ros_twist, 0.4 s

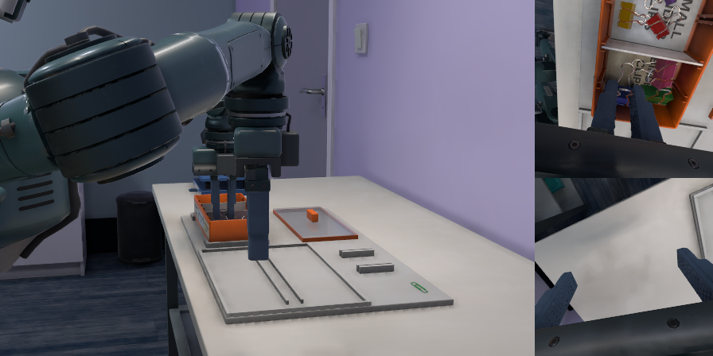R 393 -136 958, 0 0 -100, 0 100 0, 110. L 342 372 865, -1 0 -100, 99 14 -1, 15. Base. Camera 377 -887 1157, 4 98 -18, 100 -4 0

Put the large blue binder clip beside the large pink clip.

right_twist: {linear: {x: 0.000, y: 0.000, z: 0.000}, angular: {x: 0.00, y: 0.00, z: 0.00}}
right_gripper: {position: 0.110}
left_twist: {linear: {x: 0.000, y: -0.001, z: -0.034}, angular: {x: 0.00, y: 0.00, z: 0.00}}
left_gripper: {position: 0.000}
cmd_vel: {linear: {x: 0.000, y: 0.000}, angular: {z: 0.000}}
